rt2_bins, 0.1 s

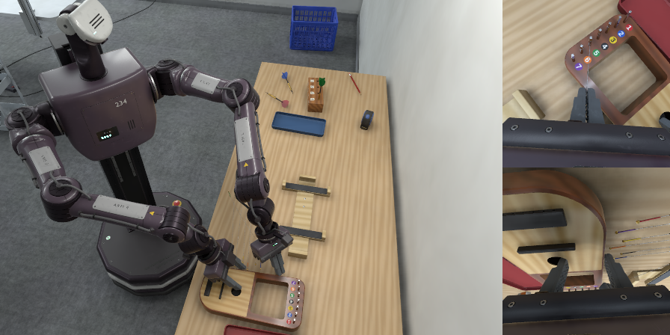R 682 107 837, 41 40 -82, -71 70 -2, 54. L 735 215 848, 49 1 -87, 3 -100 1, 1. Camera 1104 -138 1879, -55 37 -75, 56 83 1

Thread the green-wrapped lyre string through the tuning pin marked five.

0 128 128 128 128 128 128 153 129 128 128 128 128 128 246
